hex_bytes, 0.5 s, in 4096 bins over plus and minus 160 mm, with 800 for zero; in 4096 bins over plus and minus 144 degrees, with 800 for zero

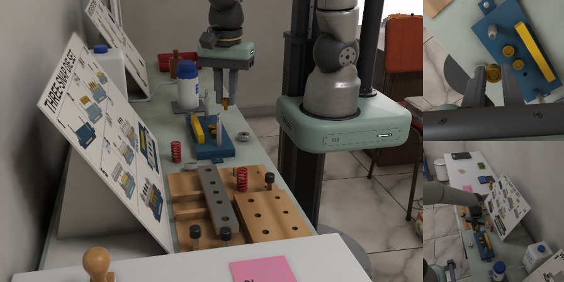R 27 332 903, 0 100 -1, -94 0 34, 18. Camera 421, -1 43 90, 100 1 0

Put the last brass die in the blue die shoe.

56FA98AA9801804704FED
